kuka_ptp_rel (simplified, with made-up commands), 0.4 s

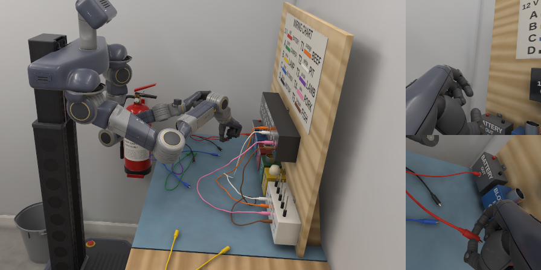R joints 7 72 -67 68 62 -67 3, 572 83 106, -1 -1 -100, 62 78 -1, 0, tips 18 36 105, 19 56 107, 7 45 62, -10 43 56, -22 42 51. L joints 39 -3 -61 121 101 50 -81, 508 205 220, 94 7 -34, -20 -70 -69, 11, tips 18 -28 106, 18 -66 108, 6 -44 75, -10 -40 66, -21 -39 60. Torso joints 559. Base. Camera 465 -1362 786, 0 91 -41, 100 3 7

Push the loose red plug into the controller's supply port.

R: PTP_REL {A1 1.62, A2 4.45, A3 4.66, A4 -2.34, A5 10.75, A6 -7.47, A7 -16.63}
L: PTP_REL {A1 -9.99, A2 6.79, A3 -8.95, A4 -5.39, A5 -4.04, A6 16.57, A7 5.15}
L: GRIP(11.5)
